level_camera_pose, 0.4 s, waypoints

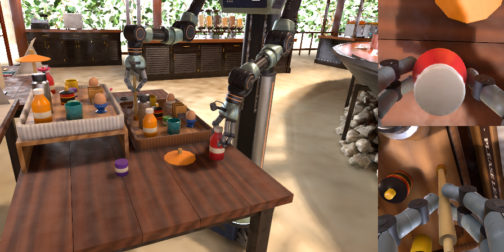R -230 313 1228, -2 100 -1, -99 -2 -11, 1, tips 0 -10 145, 12 9 147, -12 7 147. L 120 427 944, -29 95 -11, -36 0 93, 48, tips 0 32 145, 12 -33 146, -12 -33 146. Base. Camera 1259, 1 37 93, 100 -3 0
R443578557498600499401498489001t500500500i500500500m500500500 L530607486471595489464500593048t500500500i500500500m500500500 B500500500

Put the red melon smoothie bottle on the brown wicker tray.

R443581557498600499401498489000t500503499i500496498m500498499 L530607486471595489464500593033t500486497i500513498m500512498
